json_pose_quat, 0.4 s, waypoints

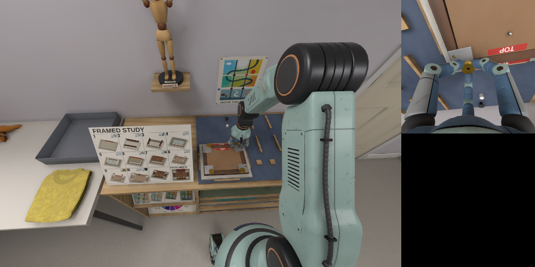R 476 -23 58, 0 0 -100, 67 74 0, 19, tips 0 -18 146, 15 8 146, -15 9 146. Base. Camera 44 205 737, 60 -4 -80, -7 -100 0
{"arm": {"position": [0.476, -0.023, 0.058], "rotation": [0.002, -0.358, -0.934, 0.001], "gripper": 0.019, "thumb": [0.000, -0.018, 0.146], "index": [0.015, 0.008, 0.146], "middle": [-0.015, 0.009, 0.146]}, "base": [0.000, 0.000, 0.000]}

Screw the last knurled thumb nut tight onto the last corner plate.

{"arm": {"rotation": [0.002, -0.710, -0.704, 0.000], "gripper": 0.004, "thumb": [0.000, -0.006, 0.140], "index": [-0.002, 0.001, 0.137], "middle": [0.001, -0.001, 0.137]}}
